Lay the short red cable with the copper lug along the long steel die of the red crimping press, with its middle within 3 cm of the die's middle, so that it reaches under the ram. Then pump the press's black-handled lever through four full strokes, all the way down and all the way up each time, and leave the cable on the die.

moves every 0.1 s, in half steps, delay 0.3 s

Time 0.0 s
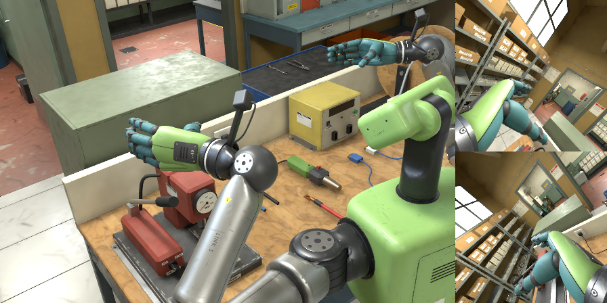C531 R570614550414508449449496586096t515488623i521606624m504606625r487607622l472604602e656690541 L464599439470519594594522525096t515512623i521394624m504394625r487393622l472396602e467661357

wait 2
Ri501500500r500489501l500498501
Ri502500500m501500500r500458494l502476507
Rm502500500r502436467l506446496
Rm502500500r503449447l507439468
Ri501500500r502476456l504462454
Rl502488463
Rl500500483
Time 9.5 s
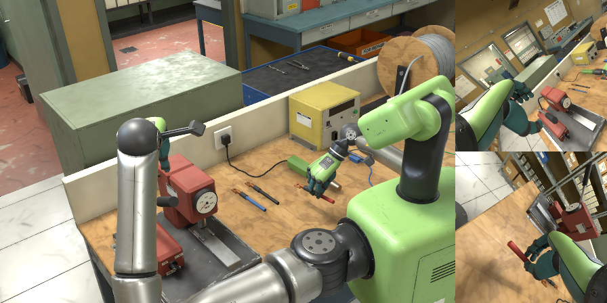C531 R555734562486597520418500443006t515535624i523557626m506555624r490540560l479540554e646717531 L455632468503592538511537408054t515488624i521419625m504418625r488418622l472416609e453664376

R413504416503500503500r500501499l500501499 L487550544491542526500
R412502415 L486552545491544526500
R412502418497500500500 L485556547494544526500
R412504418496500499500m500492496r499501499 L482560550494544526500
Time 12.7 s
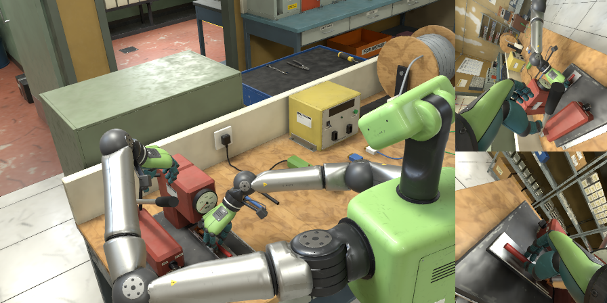C531 R472747524485597518421499439006t515534624i523556626m507554624r490543556l478542551e578692522 L441674502478592531418500442054t515488624i521419625m504418625r488418622l472416609e444669404

R503502503t501500500i501500500m501500500 L504514495498500499500
R502502501t500499500i500501500m500501500 L504516495
Rt500498500i499501500m500502500 L501516498498500499500
Rt500498500i499502500m500503500 L502516501498500499500
Rt500498500i499502500m500504501 L502518501498500499500
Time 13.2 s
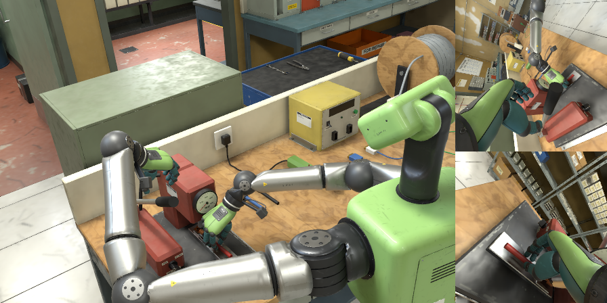C531 R472747524485597518421500439007t515534624i523557626m506554624r490543556l478542551e579692522 L441675502478592531418500442054t515488624i521419625m504418625r488418622l472416609e444669403

Rt500492500i500510499m500511501r500499504l500499502 L501520498497500497500
R501498498t500487500i501515499m500516501l501498505 L500522497
R504488495t500484500i501518499m500519501r500498507l500499504 L500524500498500499500
R509476489t500484500i501517500m500518501 L500524500497500497500
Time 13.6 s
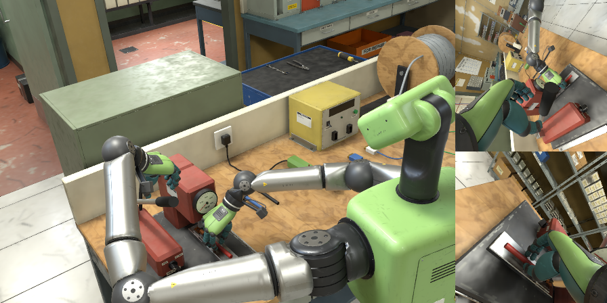C531 R472748524486597518421500439012t515531624i523559626m506557624r490543556l478542551e579692522 L441679501479593530418500442054t515488624i521419625m504418625r488418622l472416609e444669402

R521460478503500500500t500490500r500501503l500500502 L501522498
R537448468i500506500r500500502 L501524498497500497500
R560448464503500503500r500500502 L501524498
R579458466505502504500r500499502l500500502 L500522500497500500500
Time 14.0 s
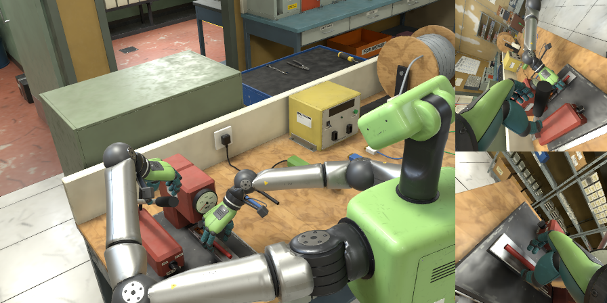C531 R473745523486597518421500439049t515514624i524578625m506578625r490541562l478540555e580691524 L442684501481594528418500442054t515488624i521419625m504418625r488418622l472416609e445670401

R593466475505502504500 L500522500497500500500
R597472486505500504500 L500520500498500499500
R600480501505500504500r500500501l501500501 L500520500
R599486511503502503500 L501518498
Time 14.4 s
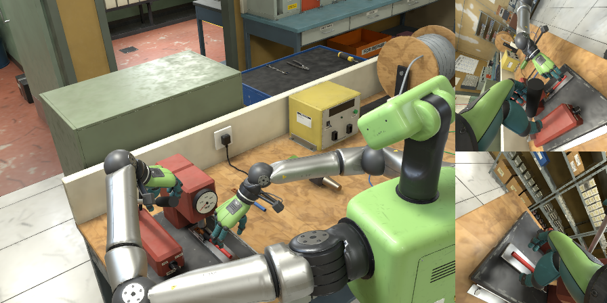C531 R485734516484596522420501440060t515509624i524584625m506584625r490541565l478540557e593685535 L442689501481595526418500442054t515488624i521419625m504418625r488418622l472416609e445670400

R593490516503502503500 L501516498
R581490517503500503500l500499501 L500514500
R565492515 L499510502
R550496512 L500508500
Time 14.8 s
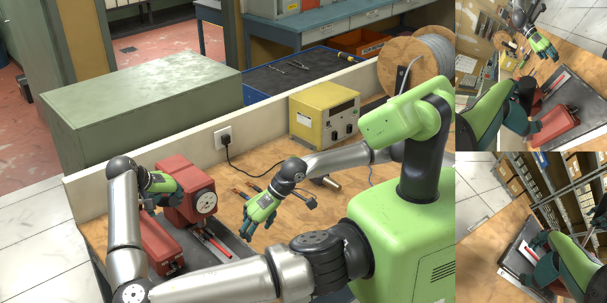C531 R506729516481595526420500440060t515509624i524584625m506584625r490540566l479540559e614682543 L442694500482595526418500442054t515488624i521419625m504418625r488418622l472416609e445670399

R526498506e526490503
L500502500
hold
hold
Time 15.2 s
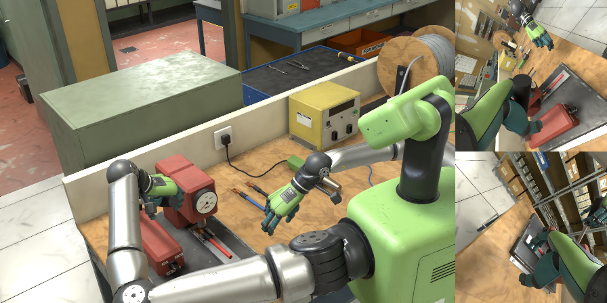C531 R520728519479594527420499440060t515509624i524584625m506584625r490540566l478539560e629682546 L442696500482595526418500442054t515488624i521419625m504418625r488418622l472416609e445671398

L508524491502500501500t500497500i500503500m500503500r500503500l500504500
L514552480503500503500t500491500i500508500m500508500r500508500l500509500
L517576473506500505500t500488500i500512500m500512500r500512500l500513500
L517592473508500506500t500489500i500512500m500512500r500512500l500512500
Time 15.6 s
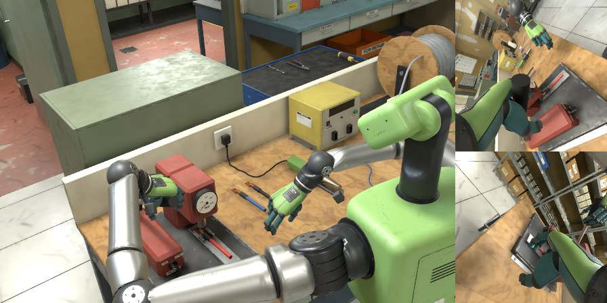C531 R521728519480594527420500440060t515509624i524584625m506584625r490540566l478539560e630681546 L442696500482595526418500442054t515488624i521419625m504418625r488418622l472416609e445671398

L516600474509500505500t500491500i500505500m500505500r500505500l500505500
L512604479511502506500t500498500i500505500m500505500r500505500l500504500
L506606487509502508500t500497500
L502606491508500506500i500503499m500502499
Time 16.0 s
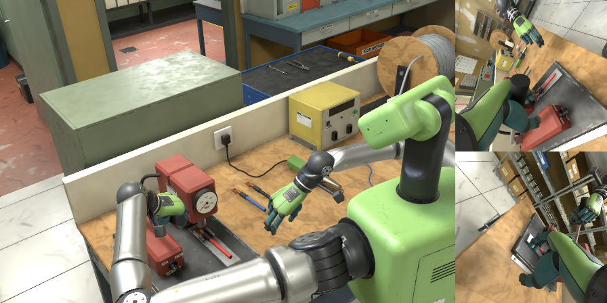C531 R521727519480594527420500440060t515509624i524584625m506584625r490540566l478539560e630681546 L445710496479593529419500442032t515477624i521430626m504429625r488429622l472429609e448667388

L499590494509500505500t501489497i500506498m500503499
L497568497t500498500i500501500m500501500
L496540499503502503500t501494499i500503500m500502500
Lt500505501i500497501m500499500
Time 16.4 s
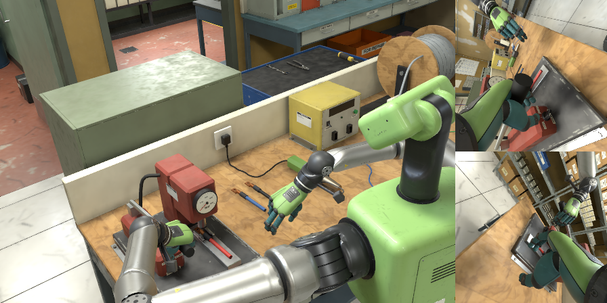C531 R521727519480594527420500440060t515509624i524584625m506584625r490540566l478539560e630681546 L448731493475591534419500442023t515473624i521435625m504434625r488434622l472432609e449665384

Lt500504501m500499500
Lt499506501
L496514499t500502501
L496488499503502500500
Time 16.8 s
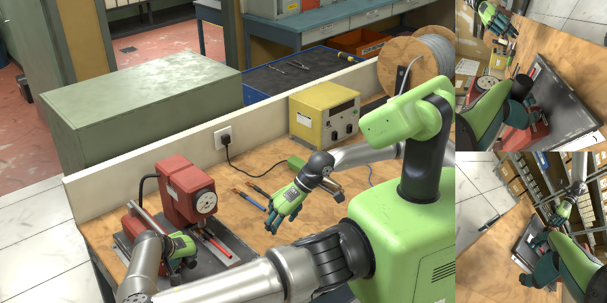C531 R522727519480594527420500440060t515509624i524584625m506584625r490540566l478539560e630681546 L448737492474590536419500442016t515468623i521438625m504436625r488434622l472432609e449666385

L494456501500502497500t500499500
L492424504498502496500
L491406508494502495500
L487400513494502495500
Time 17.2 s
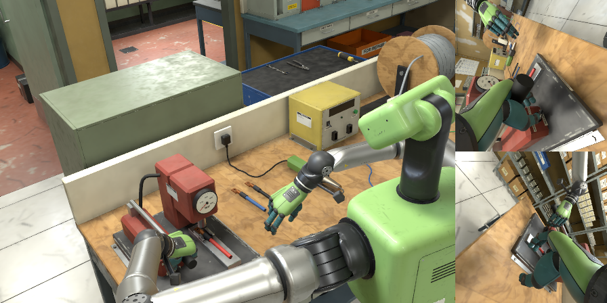C531 R521727519480594527420500440060t515509624i524584625m506584625r490540566l478539560e630681546 L448736492475590535419499442023t515472625i521435625m504434625r488434622l472432609e449666385

R500500500 L483398517495502493500
L480400525495502493500
L476404529495502493500e483520559
L479422529497500495500e486512558
